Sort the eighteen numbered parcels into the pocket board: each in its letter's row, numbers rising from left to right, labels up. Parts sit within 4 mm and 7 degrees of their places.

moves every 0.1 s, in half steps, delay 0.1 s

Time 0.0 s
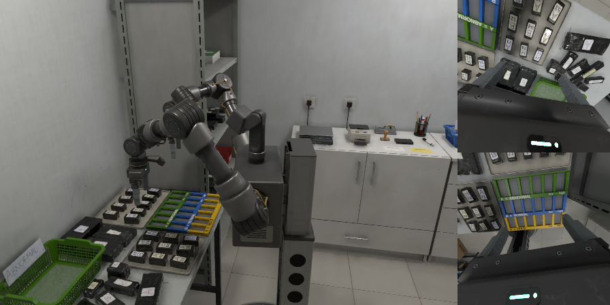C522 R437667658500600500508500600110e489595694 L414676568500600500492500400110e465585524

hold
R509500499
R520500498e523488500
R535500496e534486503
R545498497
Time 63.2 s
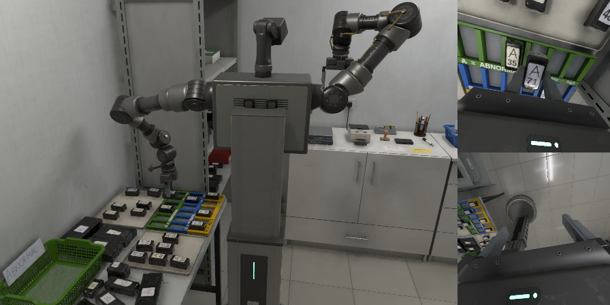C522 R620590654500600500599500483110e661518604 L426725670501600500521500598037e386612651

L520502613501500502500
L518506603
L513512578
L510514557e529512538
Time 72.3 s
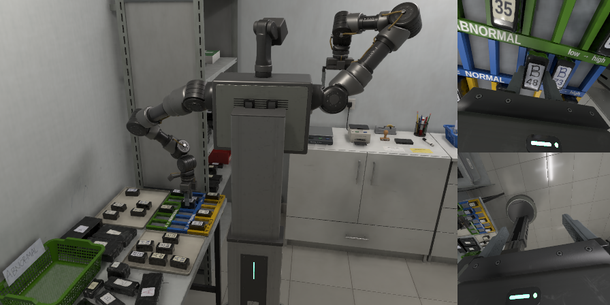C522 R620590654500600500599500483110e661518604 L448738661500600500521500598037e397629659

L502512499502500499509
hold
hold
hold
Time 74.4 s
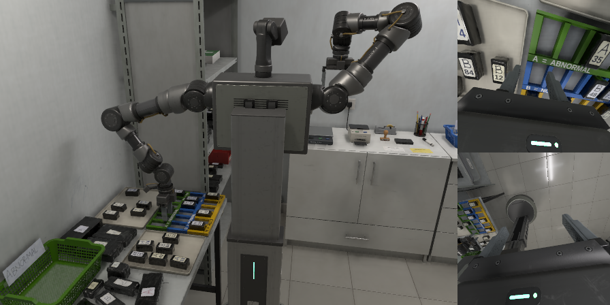C522 R620590654500600500599500483110e661518604 L427728613500600500521500598052e380615630

L455500394
L454500390
L455500394
L453500391
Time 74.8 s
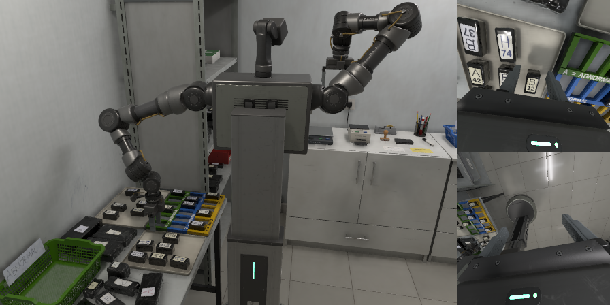C522 R620590654500600500599500483110e661518604 L417728589500600500523500597052e379618621

L454500393
L460504403
L465510416
L474514436
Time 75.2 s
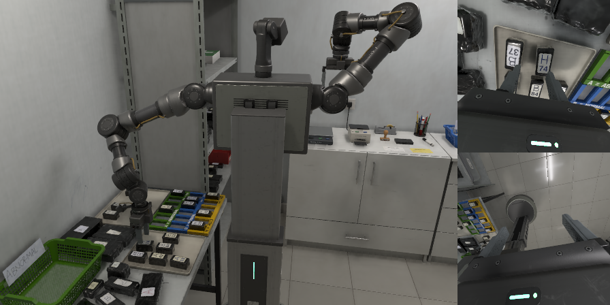C522 R620590654500600500599500483110e661518604 L409728571500600500522500597052e381623614

L481516456500502500500
L491516477
L495512491
hold
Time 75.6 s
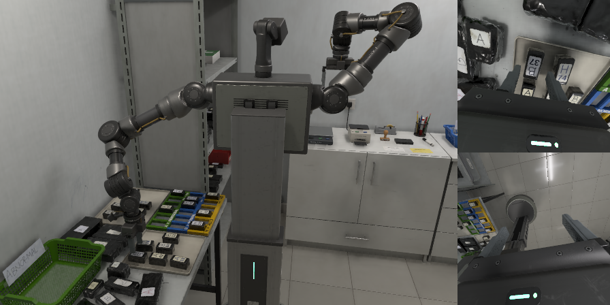C522 R620590654500600500599500483110e661518604 L405731562500600500523500597052e383627608

hold
hold
hold
hold
L503514501
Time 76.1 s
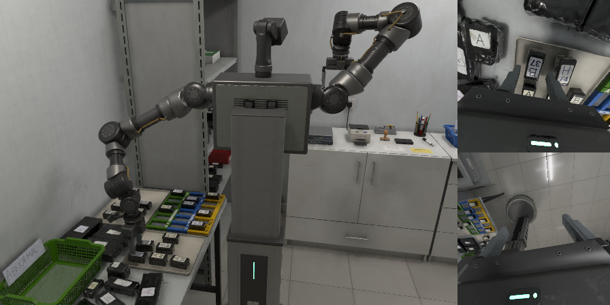C522 R620590654500600500599500483110e661518604 L405732561500600500523500597052e383628608

L504528502
L504540502
L503538501
L503530501
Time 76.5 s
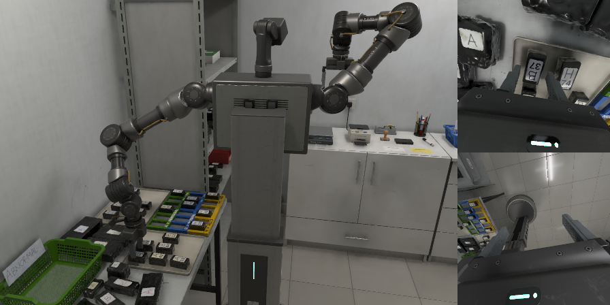C522 R620590654500600500599500483110e661518604 L405739562500600500523500597052e385632607

L502520499
L500510500
hold
hold
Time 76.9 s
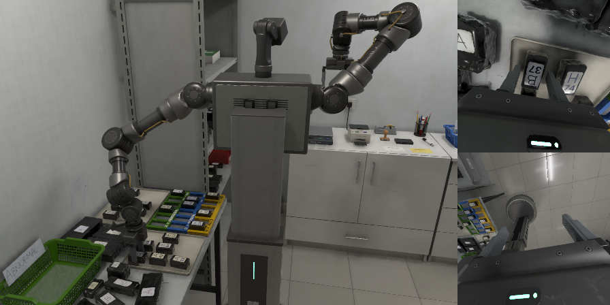C522 R620590654500600500599500483110e661518604 L405741562500600500523500597052e386633607

L500500500500500500482
hold
L500502500
hold
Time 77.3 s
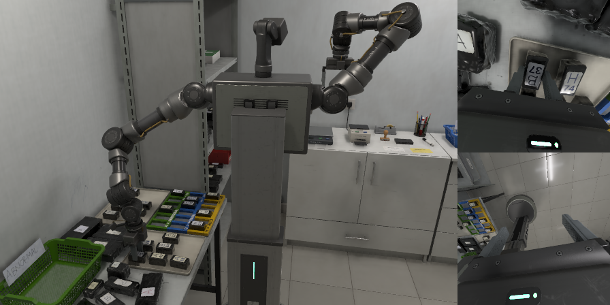C522 R620590654500600500599500483110e661518604 L405741562500600500523500597037e386633607

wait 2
L500490500
L500476500
L501454502
L505440509500502500500
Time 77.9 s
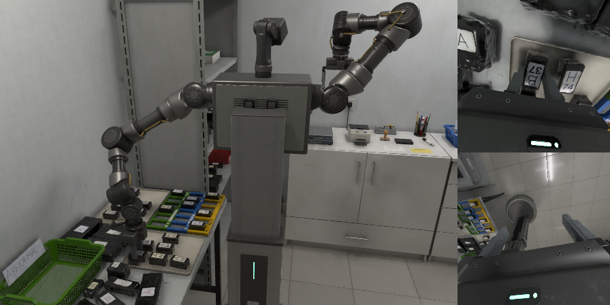C522 R619590654500600500599500483110e661518604 L405738562500600500523500597037e384631607

L514436531500514500500
L525448555500528500500
L533466573500546500500
L537480580500558500500
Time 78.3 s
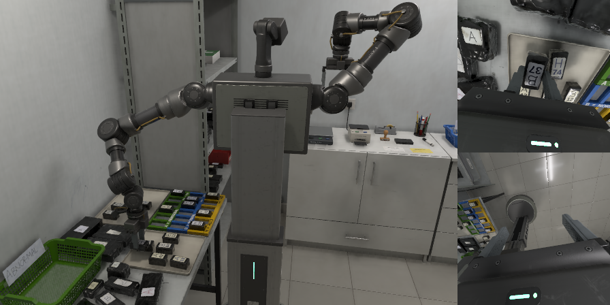C522 R620590654500600500599500483110e661518604 L408728567500600500532500595037e381624611

L538492585502568499500
L537498583502576499500
L538500585500586500500
L540500585499594498500
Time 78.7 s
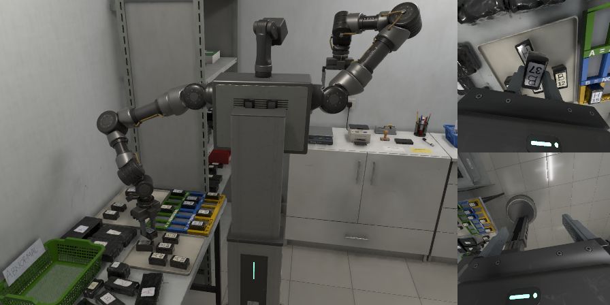C522 R620590654500600500599500483110e661518604 L416726585500600500574500567037e379617620

L538500585499598498500
L538500585500600500500
L538500585500604500500e504492539
L540500585500606500500
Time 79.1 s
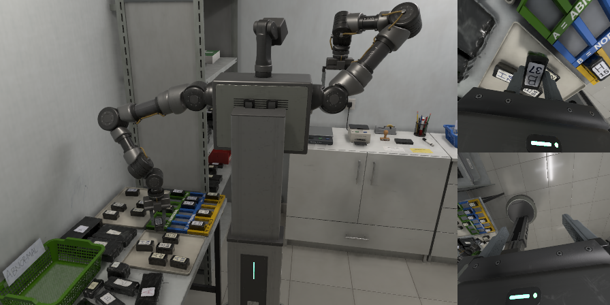C522 R620590654500600500599500483110e661518604 L424726602499600500600501507037e379614627

L539500583499606498500
L538500582499606498500
L537500583500602500500
L539500583500600500500
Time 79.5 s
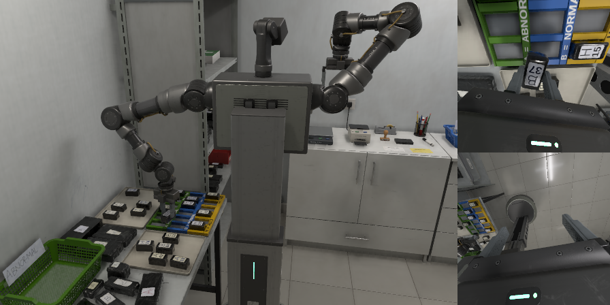C522 R620590654500600500599500483110e661518604 L431726618500600500579500439037e381614634

L539500583500594500500
L538500585500590500500
L537504583500582500500
L534508578500576500500e535520568
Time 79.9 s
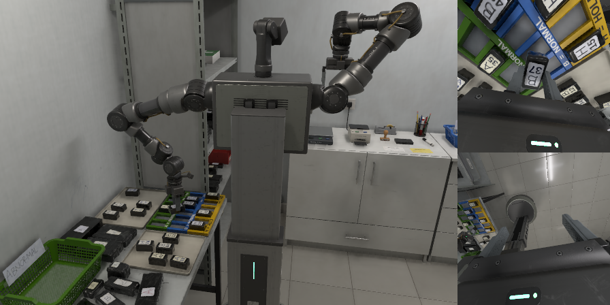C522 R620590654500600500599500483110e661518604 L438726633500600500534500406037e384617641

L528512564498566501500e533520560
L521514548498556501500e528518544
L511514523498536501500e518514522
L505510509500520500500
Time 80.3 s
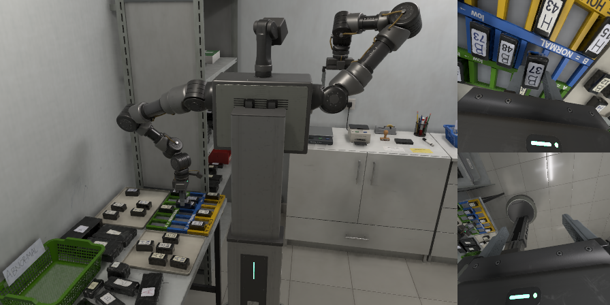C522 R620590654500600500599500483110e661518604 L444728646500600500488500401037e390621652

L502506499500508500500
hold
hold
hold
